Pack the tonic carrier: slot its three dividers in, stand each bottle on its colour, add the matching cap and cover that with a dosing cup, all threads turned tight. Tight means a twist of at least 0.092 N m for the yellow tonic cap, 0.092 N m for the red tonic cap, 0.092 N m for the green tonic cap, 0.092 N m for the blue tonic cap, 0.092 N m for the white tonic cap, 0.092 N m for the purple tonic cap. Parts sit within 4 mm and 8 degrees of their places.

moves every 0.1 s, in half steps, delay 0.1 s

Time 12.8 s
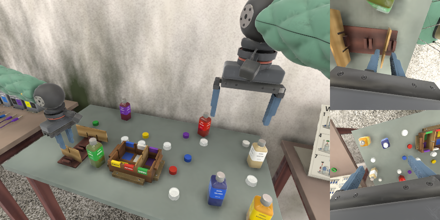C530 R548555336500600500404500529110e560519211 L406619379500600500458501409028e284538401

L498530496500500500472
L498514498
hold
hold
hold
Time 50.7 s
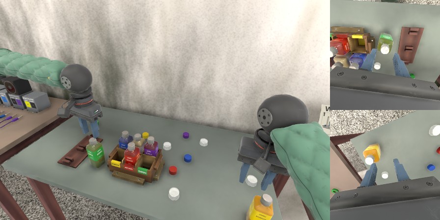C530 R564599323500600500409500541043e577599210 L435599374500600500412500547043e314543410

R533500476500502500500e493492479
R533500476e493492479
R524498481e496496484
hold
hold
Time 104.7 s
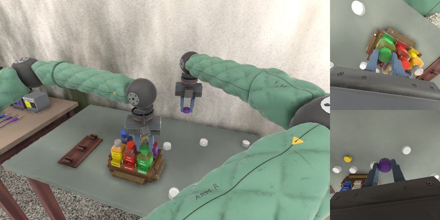C530 R528597416500600500600500491031e564534294 L486605361500600500401500513031e369552409

L498498498500588500500e509530505
L498496498500570500500
L498496496500552498500
L498498496500544498500
L498498498500544500500
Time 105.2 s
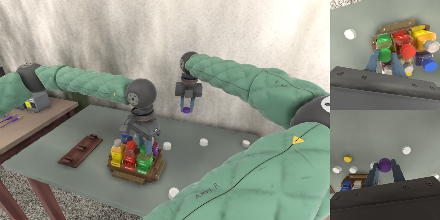C530 R528597416500600500600500491031e564534294 L486606361500600500430500571031e370557410

L498496498498544500500
L498496498498542500500
L498496496500542500500
L498496496500540500500
L498496496498532500500
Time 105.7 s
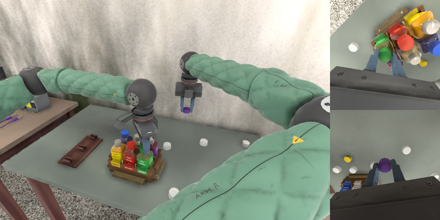C530 R528597416500600500600500491031e564534294 L486606362500600501463499593031e371561410

L498496496498522498500
L498498500502494500500
L498498500
hold
hold
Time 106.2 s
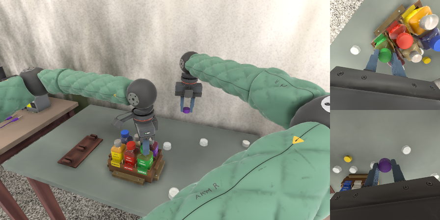C530 R528597416500600500600500491031e564534294 L486606361499600501468499595031e371562410

hold
L498496498500500500510
L498496498500500500508
hold
hold
L496492498500500498508
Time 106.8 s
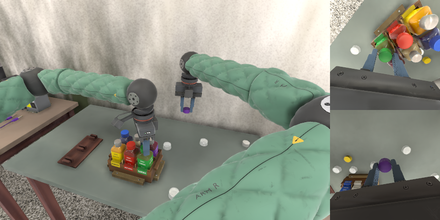C530 R528597416500600500600500491031e564534295 L486606361499600500468500595039e371562410

L496472498
L494450503500496498500
L488438518500482500500
L479440539500462500500
L463460563500440500500
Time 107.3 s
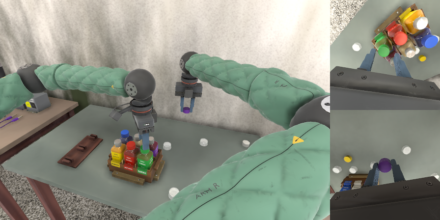C530 R528597416500600500600500491031e564534295 L485597363500600500463500593047e369557410

L452480584500422500500e435482512
L447490593500412500500
L447490593500410500500
L449490591500412500500
L449490595500408500500
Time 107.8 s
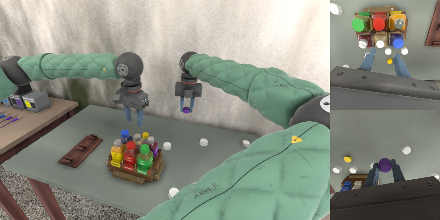C530 R528597416500600500600500491031e564534294 L473592385500600500412500547047e351551412

L449490593500410500500
L447490593500412500500e444488501
L447490593502412500500
R493496493500498500500 L449488593502412500500
R481494478500494500500 L450490589500414500500
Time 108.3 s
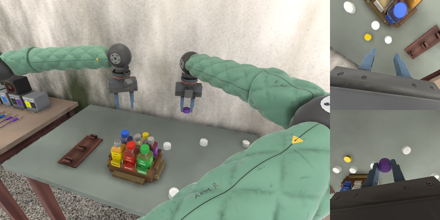C530 R528597416500600500600500491031e564534294 L460590411500600500406500465047e334547413

R465490458500490500500 L453492580500420500500
R444484438500484500500 L465492561502440500500
R432482422500480500500 L477492539502460500500
R425480414500478500500e511502471 L486494518500480500500
R425482414500478500500e511506472
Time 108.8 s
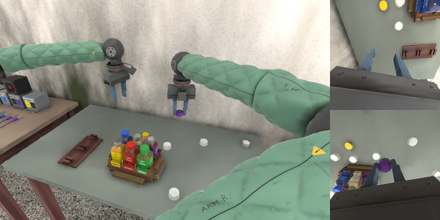C530 R518595404500600500600500503031e566533286 L450588429500600500444500417047e325545412

R426484418498478500500e508502479
R426484418498478502500e506500479
R426482418498480502500e504498481
R434484425498482500500e502498486 L498498498
R449486444498486500500e501498494
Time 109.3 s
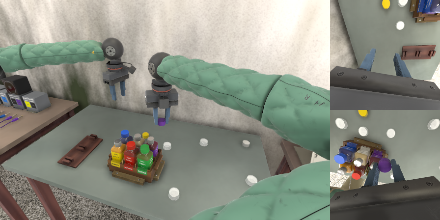C530 R498592382500600500597500523031e569532277 L449588430500600500447500415047e324545412

R465490462500490500500
R482494482500494500500
hold
hold
hold
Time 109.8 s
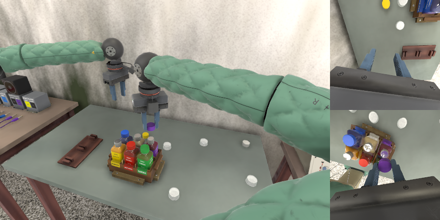C530 R491590373500600500595500530031e569531274 L449588430500600500447500415047e324546412

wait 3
L498496498
hold
hold
R496522500
R495546505
R495552507
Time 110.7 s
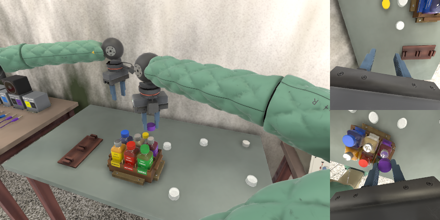C530 R491592373500600500595500530031e569532274 L449588430500600500447500416047e324545412

R497542504
R496532500
R496524498e504518516 L496496497
R498510498
hold
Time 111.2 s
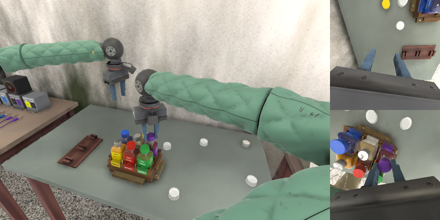C530 R490603374500600500595500530031e570535277 L449588430500600500446500416047e324545412

R498496498
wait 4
R496498500
hold
hold
R498496498
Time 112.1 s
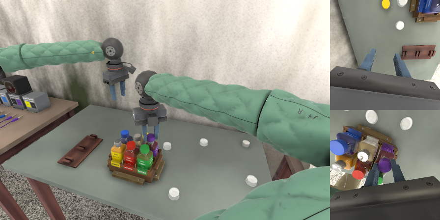C530 R490604374500600500595500530031e570536278 L449588430500600500447500416047e324545412

hold
R498498498
R498504498
R498506498500524500500
R498502498500566500500
R498498498500594500500e493486509
R498498498500604500500
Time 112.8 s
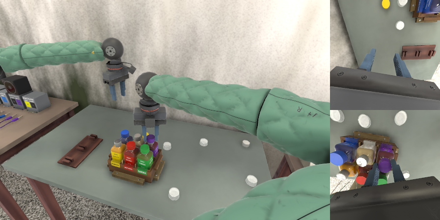C530 R490605374500600500600500499031e569534277 L449588430500600500446500416047e324545412

R498498500500606500500e491482507
R498498500500606500500
R498496498500606500500e489480507
R498498498500608500500
R498498498500604498500e487478510
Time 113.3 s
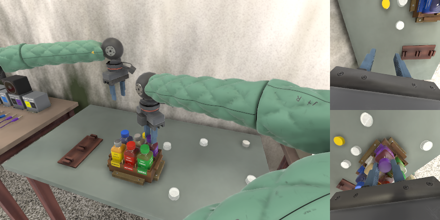C530 R490605374499600500554500416031e567528276 L449588430500600500447500416047e324545412

R498496498500604498500
R498496500500606500500
R498496500500608500500e483472508
R498496498500604500500
R498496498500604498500
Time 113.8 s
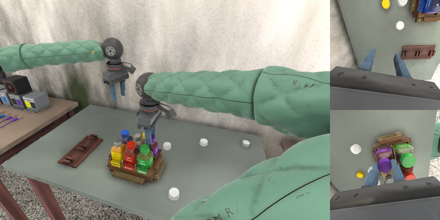C530 R490605375500600500460500408031e563520276 L449588430500600500447500416047e324545412

R498496498500606498500e479468511
R498496498500606500500
R498496498500604500500
R498496498500606498500
R498496498500604498500e469460514
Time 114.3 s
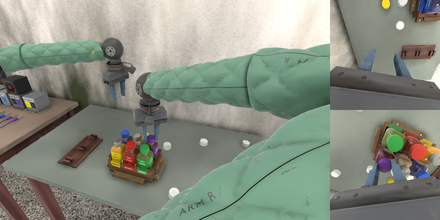C530 R490605374500600500402500482031e558511274 L449588430500600500447500416047e324545412

R498496498500606500500
R498496498500606500500
R498496498500606498500
R498496498500606498500
R498496498500606500500
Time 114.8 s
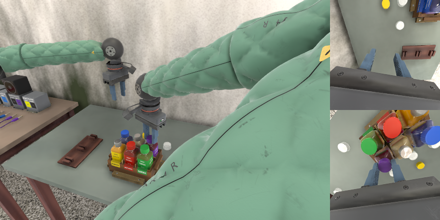C530 R490606374500600500431500572031e548498274 L449588430500600500446500416047e324545412

R498496498500604500500
R498496498500600500500e464472519
R498496500500598498500e484492518
R498496498500596500500e500504516
R498496498502586500510e488494518
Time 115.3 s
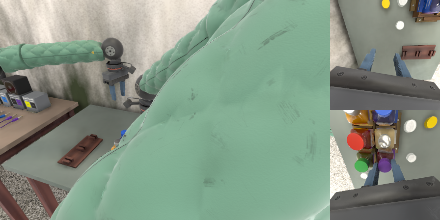C530 R490606374500600499519501598031e537487275 L449588430500600500446500416047e324545412

R498496498502550500506
R496494498500516500500
hold
R498498500500490500500
R498498498500452500500
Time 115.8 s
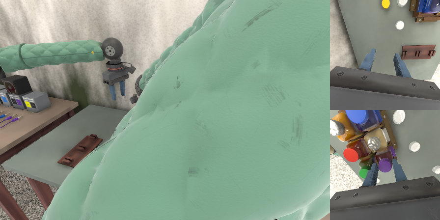C530 R490605374500600500547500588037e535485275 L449588430500600500447500416047e324545412

R498498498500416500500
R500498498500398500500
R500498498500394500500
R498496498500396500500
R496496498502396500500
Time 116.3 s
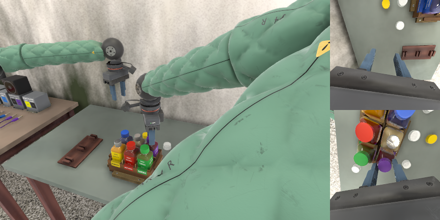C530 R491606374500600500470500595037e547497274 L449588430500600500446500416047e324545412

R496496498502396500500
R498498498500396500500
R498498498500396500500
R498498498500398500500e528548519
R498496498500396498500
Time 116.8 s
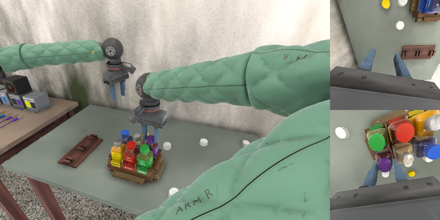C530 R490606374500600500404500528037e557509274 L449588430500600500446500416047e324545412

R498496498500406500500
R496496498500442500500
R498498498500480500500
hold
R498496498500500500489
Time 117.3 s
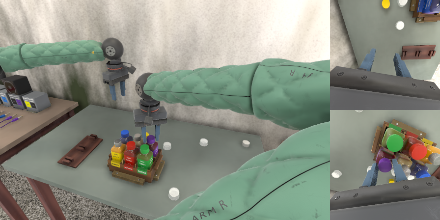C530 R491606374500600500403500475037e561516275 L449588430500600500446500416047e324545412

hold
hold
hold
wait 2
R498498500500544500500e492494513
R498498500500588500500
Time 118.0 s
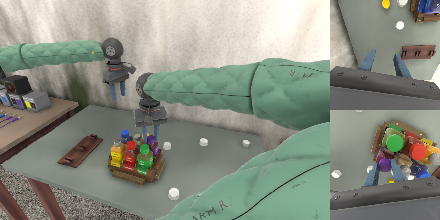C530 R491606374500600500402500478031e561516275 L449588430500600500447500416047e324545412

R496498498500606498500e475466511
R496498498500608498500
R498498498500608500500
R500498498500606500500
R498498498500596500500e490490513
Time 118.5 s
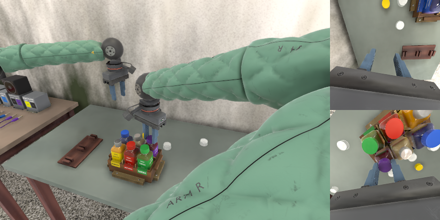C530 R490606374500600500427500569031e554506274 L449588430500600500447500416047e324545412

R498498500500582498500e502508518
R500498500500564500500
R498498498502550500500e490490513
R498498498502544498500e506510513
R498498498500540498500e512520515
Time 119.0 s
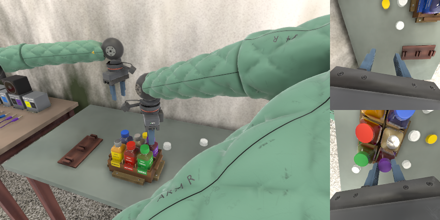C530 R490606374500600500483500598031e552503274 L449588430500600500446500416047e324545412

R500498500500530500500
R498498498500494500500e498500514
L496496498
hold
hold
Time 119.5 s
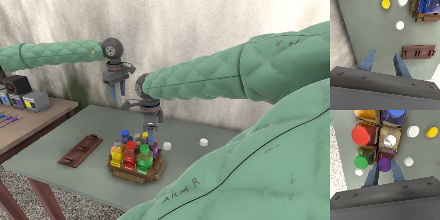C530 R490606374500600500491500600031e553504274 L449588430500600500447500416047e324545412

hold
R498498498500498500510
R498498498500498500508
hold
hold
R498490498500500500508
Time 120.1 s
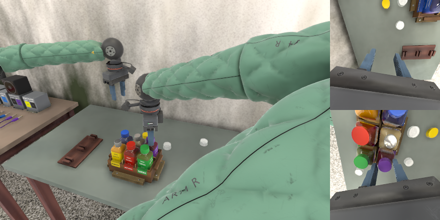C530 R491606374500600500490500600039e553504274 L449588430500600500447500416047e324545412

R498470498
R502448500502498500500
R521436506502490500500
R542442511500480500500 L502498496500496500500
R569476518500468500500 L517506492500480500500
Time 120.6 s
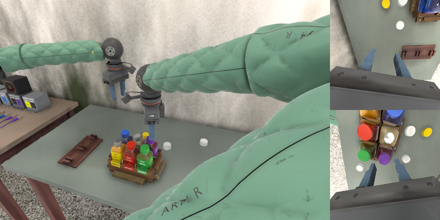C530 R493597375500600501487499599047e553503270 L449588430500600500446500416047e324545412

R589510523500458500500e539558503 L533520486500460500500
R602530528500454500500e541566509 L546544480500448500500
R604532530500452498500e537562510 L552564478500440500500
R602530528500450498500 L552572478500436500500
R600530528500450498500 L549574476500434500500
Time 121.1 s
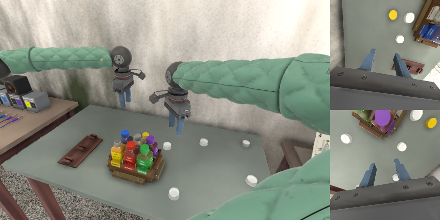C530 R517599382499600500452500588047e563517266 L459597426500600500481499402047e333546413

R600530526502452498500 L551576476502434498500
R602530528502452498500 L553578475502434498500
R604532528500450498500 L553572475500436500500
R602530528500450500500 L548564480500444500500e564528498
R600530528502452500500 L534550484500458498500e550522498
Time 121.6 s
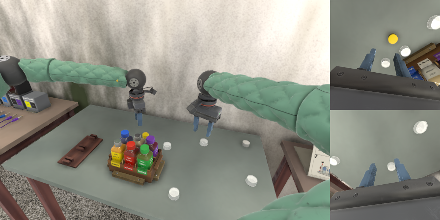C530 R545608390500600500418500557047e569529267 L474619420500600500541500409047e347553413

R600530528502452498500 L523532489500470498500
R600528528502452498500 L507512495
R600528530502452498500e506538546 L500500498502496500500
R600530528502452498500e504538550 L498496498
R602530528500450498500e501538554
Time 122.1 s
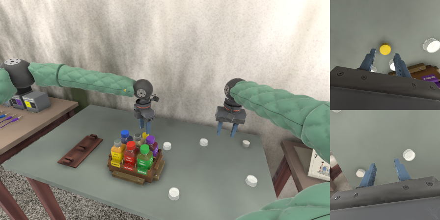C530 R573618398499600500401499515047e572538272 L480627418500600500561500421047e353554413

R600528528502452498500
R592528527502456498500e492522565
R571520522502466498500e485506562
R546508515502476498500e488508554
R519500506500488500500e492512535
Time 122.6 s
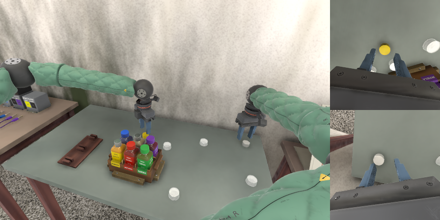C530 R599626405499600500403499475047e572543282 L480627418500600500561500421047e354554413

R504496502e493508529
hold
R496496498502500498500
R496496498
hold
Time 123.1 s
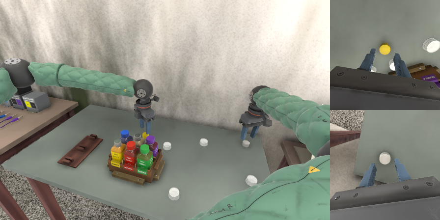C530 R602627406500600500405500469047e571544284 L480627418500600500561500421047e354554413

hold
hold
R498494498
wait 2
L498500498
L498520498
L498538500
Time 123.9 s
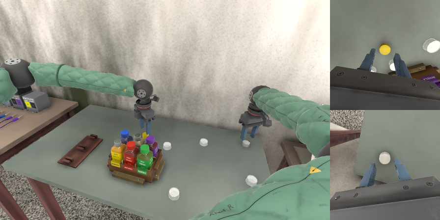C530 R602627406500600501405500469047e571543284 L480628418500600500561500421047e354554413

L498540500
L498530498
L498514498
L498502498500500500478
hold
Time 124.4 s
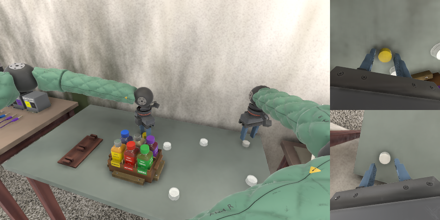C530 R602627406500600501405500469047e571543284 L480636418500600500561500421047e354559414

hold
hold
L498494498
L498476498500498498500
L495456493500494498500
L487436473500476500500
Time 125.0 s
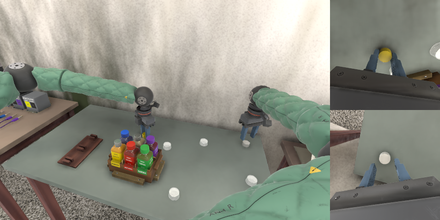C530 R602627406500600500405500469047e571543284 L480634418500600500561500421030e354558414

L480424454500456500500
L477418442500446500500
L474418439498442500500e492444485
L474416437498440500500
L474418439498442500500
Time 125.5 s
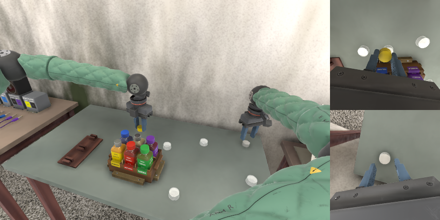C530 R602627406500600501405500469047e571543284 L475615406501600500587499451030e349544411

L472422435500438500500
L472434433500434502500
L468448423498426500500
L467458415498418500500e492438471
L465462412498416500500e494432465
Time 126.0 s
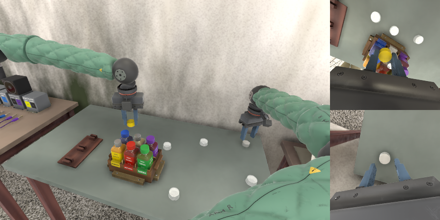C530 R602627406500600501405500469047e571544284 L469597388501600500600499509030e343526404

L466466416498420500500
L472474435498438500500
L481480456498456500500
L491490479500478500500
L495496493500492500500
